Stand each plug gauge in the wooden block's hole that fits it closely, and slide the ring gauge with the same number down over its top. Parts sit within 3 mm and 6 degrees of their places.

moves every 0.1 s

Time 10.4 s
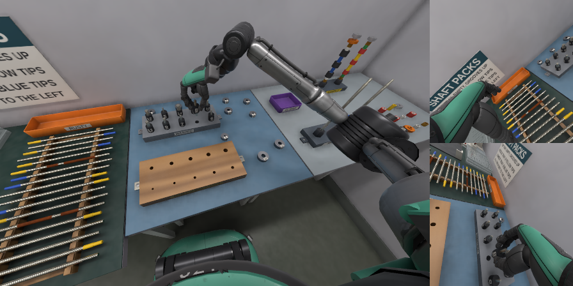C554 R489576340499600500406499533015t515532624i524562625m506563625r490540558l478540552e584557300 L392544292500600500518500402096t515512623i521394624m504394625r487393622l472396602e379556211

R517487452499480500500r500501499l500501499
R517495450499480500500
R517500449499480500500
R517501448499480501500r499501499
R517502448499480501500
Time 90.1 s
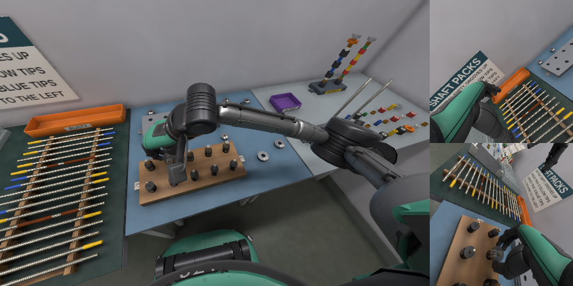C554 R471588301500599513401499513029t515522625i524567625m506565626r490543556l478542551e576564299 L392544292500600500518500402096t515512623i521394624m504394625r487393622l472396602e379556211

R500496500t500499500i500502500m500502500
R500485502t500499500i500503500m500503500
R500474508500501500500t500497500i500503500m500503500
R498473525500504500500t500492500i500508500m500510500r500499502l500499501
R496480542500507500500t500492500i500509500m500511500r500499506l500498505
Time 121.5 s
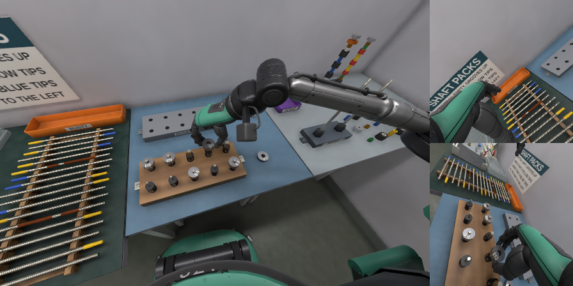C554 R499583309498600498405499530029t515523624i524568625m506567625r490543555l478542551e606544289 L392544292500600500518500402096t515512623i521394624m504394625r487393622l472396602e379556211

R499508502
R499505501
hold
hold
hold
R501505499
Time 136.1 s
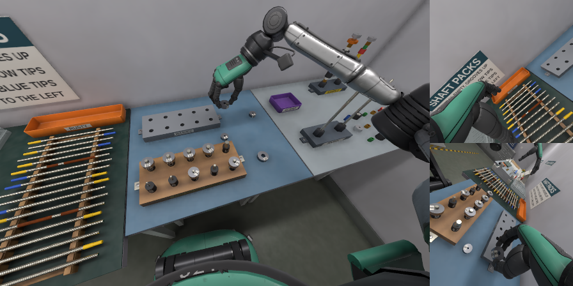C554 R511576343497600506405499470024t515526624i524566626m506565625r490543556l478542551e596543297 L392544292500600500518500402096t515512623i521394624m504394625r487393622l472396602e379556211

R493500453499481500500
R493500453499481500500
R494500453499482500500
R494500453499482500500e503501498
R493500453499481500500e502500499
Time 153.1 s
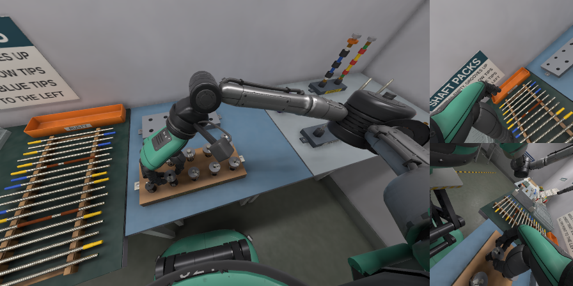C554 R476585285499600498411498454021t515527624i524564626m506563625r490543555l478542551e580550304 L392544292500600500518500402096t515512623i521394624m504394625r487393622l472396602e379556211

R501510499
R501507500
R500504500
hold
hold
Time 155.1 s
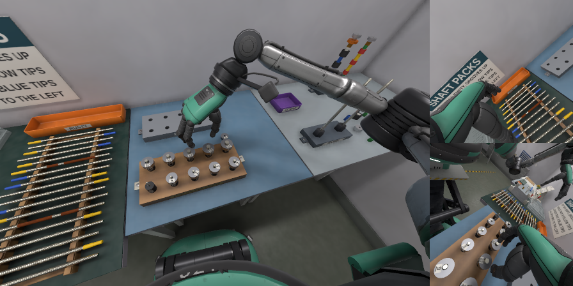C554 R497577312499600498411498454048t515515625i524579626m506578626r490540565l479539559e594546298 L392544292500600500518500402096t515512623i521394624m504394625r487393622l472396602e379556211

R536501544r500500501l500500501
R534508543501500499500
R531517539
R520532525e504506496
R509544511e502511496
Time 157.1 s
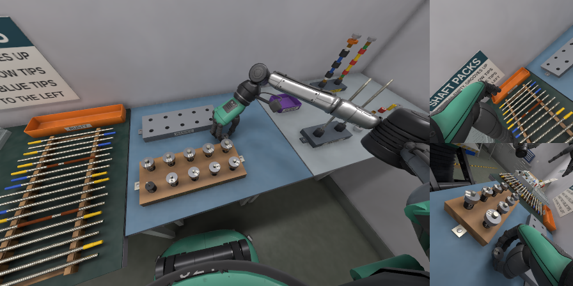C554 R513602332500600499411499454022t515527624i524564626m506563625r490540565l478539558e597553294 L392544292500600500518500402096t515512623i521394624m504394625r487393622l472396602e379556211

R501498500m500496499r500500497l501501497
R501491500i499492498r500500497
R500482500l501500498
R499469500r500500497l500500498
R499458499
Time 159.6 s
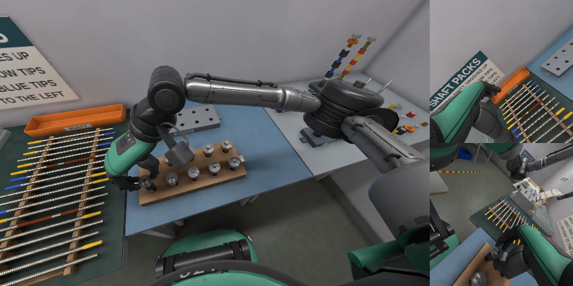C554 R463581281499600498411499454020t515528624i525564626m506562625r490542556l478542551e565547307 L392544292500600500518500402096t515512623i521394624m504394625r487393622l472396602e379556211

R500502501
R499505502
R498508502
R497508501
R498505500i498491497m500497499r499501500
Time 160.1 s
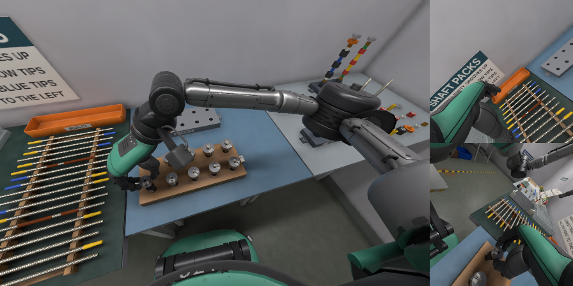C554 R462584281499600498411498454020t515528624i525564626m506562625r490542556l478542551e565549307 L392544292500600500518500402096t515512623i521394624m504394625r487393622l472396602e379556211

hold
hold
R501505500
R502509499
R502510499
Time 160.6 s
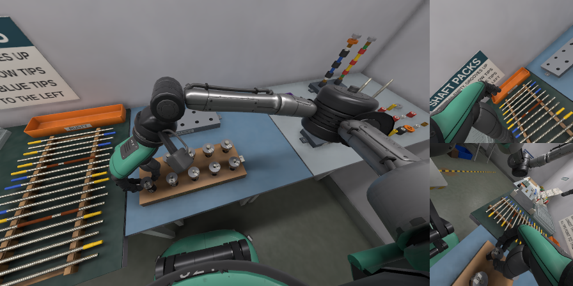C554 R462586281499600498411498454020t515527624i524563626m506562625r490543556l478542551e565550307 L392544292500600500518500402096t515512623i521394624m504394625r487393622l472396602e379556211

R501507500
R500504500
hold
hold
hold
Rt501506499i499496499m500499500
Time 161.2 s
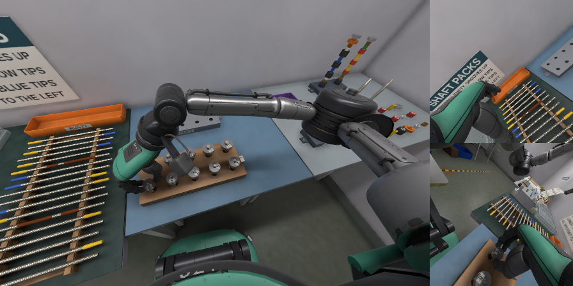C554 R463589281499600498411498454020t515527624i524563626m506562625r490543556l478542551e566551307 L392544292500600500518500402096t515512623i521394624m504394625r487393622l472396602e379556211

R500499500t501500500i500499500m500499500
R500498500t500499500i500501500m500501500
R500495500t500498500i500501500m500502500
R500484500t500498500i500502500m500503500
R500470500t500498500i500503500m500503500
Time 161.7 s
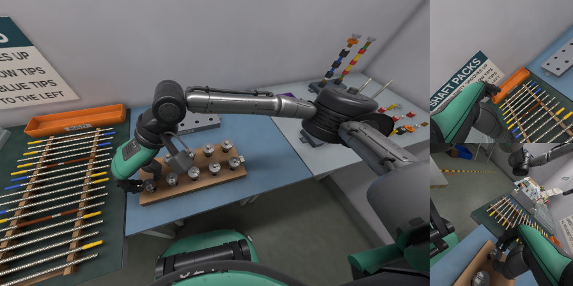C554 R463586281499600498411498454025t515525624i524566626m506564625r490543556l478542551e565550307 L392544292500600500518500402096t515512623i521394624m504394625r487393622l472396602e379556211

R503456500t500492500i500510499m500510500r500499502l500499503
R507449501t500492500i499511499m500511500r500498506e501475505
R519452505499500500500t500495500i499508500r500500505l501498506e513477502
R530460509t500498500i500503500r500500503
R533472510r500500502l500500503
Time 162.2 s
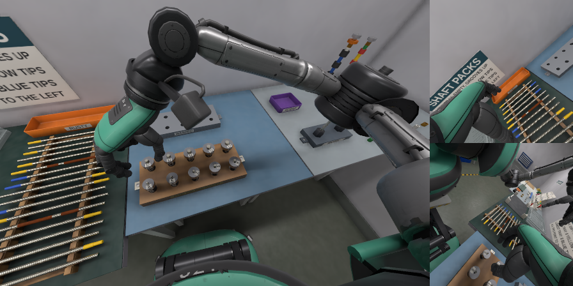C554 R470563283499600497411498454044t515517624i524577625m506576625r490542562l478539557e570540308 L392544292500600500518500402096t515512623i521394624m504394625r487393622l472396602e380556211

R527482508r500500502l500500502
R515492504r500500502
R505497501r500500502
Rl501500501
Rr500499501
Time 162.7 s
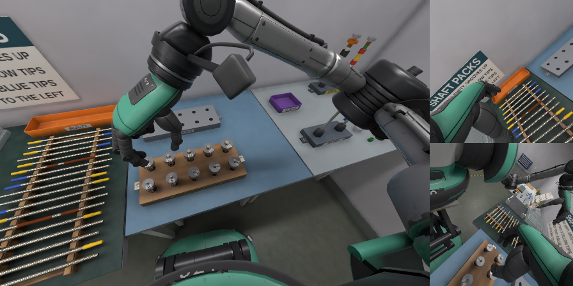C554 R477558285499600497411498454045t515517624i524577625m506576625r490541565l478539559e576539307 L392544292500600500518500402096t515512623i521394624m504394625r487393622l472396602e379556211

Rr500499501
hold
hold
R500500500r500500501
hold
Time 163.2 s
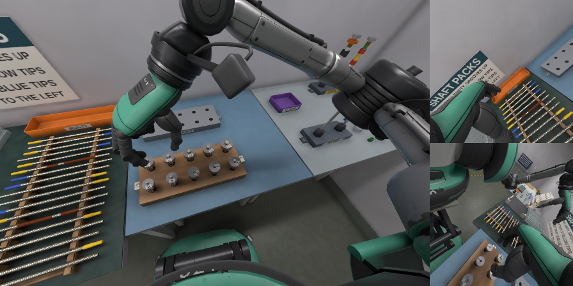C554 R477558286499600497411498454045t515517624i524577625m506576625r490540565l479539559e576539307 L392544292500600500518500402096t515512623i521394624m504394625r487393622l472396602e379556211

hold
hold
hold
hold
hold
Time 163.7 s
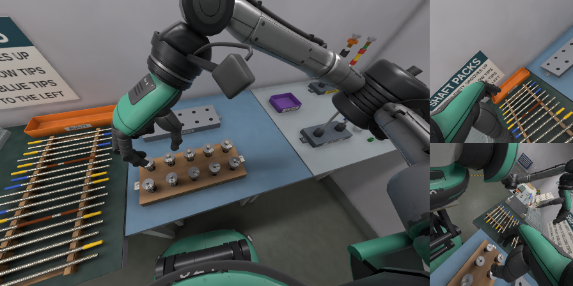C554 R477558286499600497411498454045t515517624i524577625m506576625r490540566l479539559e576539307 L392544292500600500518500402096t515512623i521394624m504394625r487393622l472396602e379556211

done
